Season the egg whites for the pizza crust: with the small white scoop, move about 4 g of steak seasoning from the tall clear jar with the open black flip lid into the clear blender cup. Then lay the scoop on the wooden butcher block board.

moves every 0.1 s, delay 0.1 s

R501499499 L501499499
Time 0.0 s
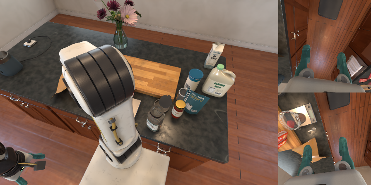C555 R444634340500600500468500405072e484542286 L406642268500600500468500405072e444545216

R502505496499499497500 L494499500503498499500
R503515493498498493500 L484500501508496499500
R505531487496497487500 L470500504515492497500
R508545482495495481500 L455500506521488496500
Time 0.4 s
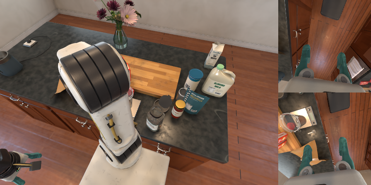C555 R444638339506600498470500405072e482542287 L402642269501600507472507404072e442546215

R513554478495493476500 L444500508526485495500
R518557476495492473500 L439500508528483495500
R525556476497490471500 L439499508529483496500
R533553476499488471500 L440498507528484496500
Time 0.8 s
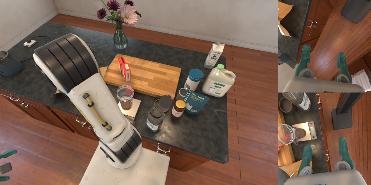C555 R451660330540591493480501402072e466547300 L380643272503591541494541409072e433549215

R541547478501486470500 L449497505524486497500
R548542481502484470500 L463497503519489498500
R555536487504481470500 L478498501513493499500
R559530493505479470500
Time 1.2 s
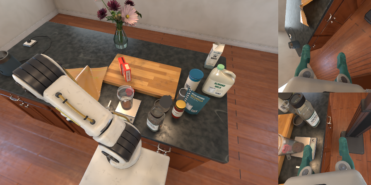C555 R466678323572570503498506400072e441565308 L363642275498577564510564424072e420555212

R563521501507476470500e448579463
R565512509508474471500e459586451
R563500519508474472500e475587447 L501499499
R558492525508474474500e491584451
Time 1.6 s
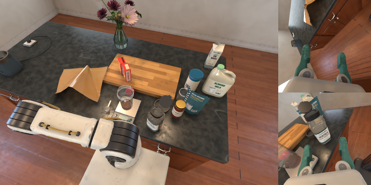C555 R494688324588529538537507407072e420596296 L361642275497573568512568428072e418556211

R545489525507478480500
R533489521505483485500
R518493513503490491500
R508497506
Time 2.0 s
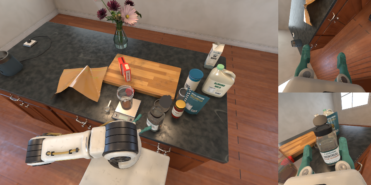C554 R510684334578501562562500422072e419626280 L360642275497573568512568428072e418556212

hold
R500499499
L501499500
hold
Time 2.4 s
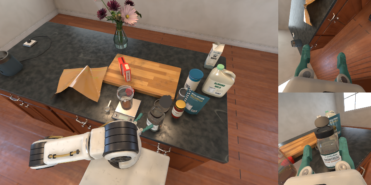C555 R511684335577500564564500423072e420629278 L360642275497573568512568428072e418556211

hold
L503498499
R502500499 L503498499
hold
hold
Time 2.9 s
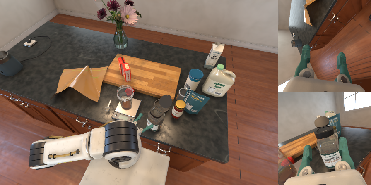C555 R511684335577500564564500423072e420629278 L361642275497573568512568428072e418556211

hold
Re499498504
Re498496512
Re498495518
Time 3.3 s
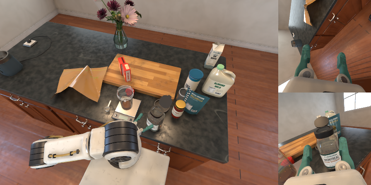C555 R511684335577500564564500423072e420629279 L361642275497573568512568428072e418556211

R506499504
R514498510
R522498516
R525499519
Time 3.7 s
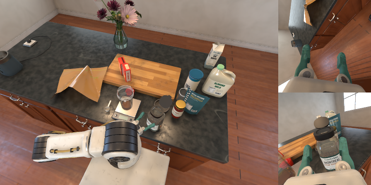C555 R514684337577500564564500423072e421630283 L361642275497573568512568428072e418556211

R523500518
R519499515 L501499500
R515499511
R513499509500500501460
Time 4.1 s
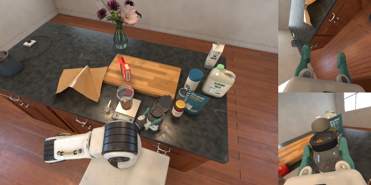C555 R523683344577499564564500423072e424639285 L361642275497573568512568428072e418556211

R509500506500500501460
R505499503500500500460
hold
hold
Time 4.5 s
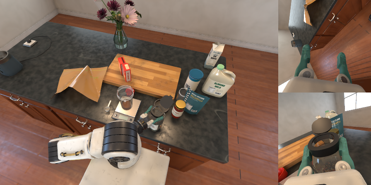C555 R526684347577500564564500423071e426643285 L361642275497573568512568428072e418556211

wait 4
R501499499
hold
hold
hold
Re498497506
Re497494513
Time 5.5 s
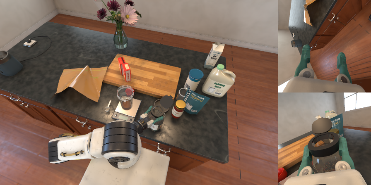C555 R526684347577500564564500423071e426643285 L361642275497573568512568428072e418556211

R501496499e497492514
R500487498e495489506
R496479497500499500500e492485495
R482478495500496500500e489476488
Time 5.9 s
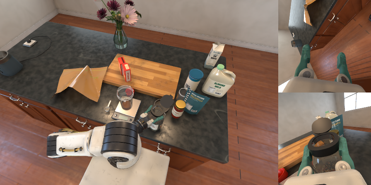C555 R526681346577500564564500423071e424640289 L361642275497573568512568427072e418556211

R466481494500493500500e486463490 L501499498
R451486493501491500500e486454488
R443490495501489500500e490457472
R439492496501488500500e497465453
